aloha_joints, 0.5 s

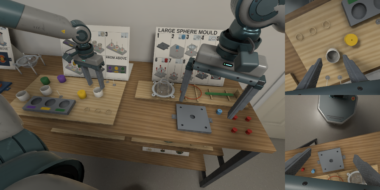R joints 106 18 -81 116 -70 96 -79, 442 -4 1097, 0 0 -100, 0 100 0, 128. L joints -30 116 13 115 -76 64 -144, 476 491 945, 0 0 -100, -9 100 0, 63. Torso joints 680. Base. Camera 126 40 1406, 61 32 -72, 47 -88 0
[-0.523, 2.028, 0.226, 2.002, -1.329, 1.112, -2.507, 0.49, 1.842, 0.309, -1.405, 2.031, -1.229, 1.672, -1.380, 1.00, 0.680, 0.000, 0.000, 0.000]

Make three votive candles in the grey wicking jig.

[-0.595, 2.025, 0.225, 2.001, -1.373, 1.051, -2.489, 0.49, 1.842, 0.309, -1.405, 2.031, -1.229, 1.672, -1.380, 1.00, 0.680, 0.000, 0.000, 0.000]
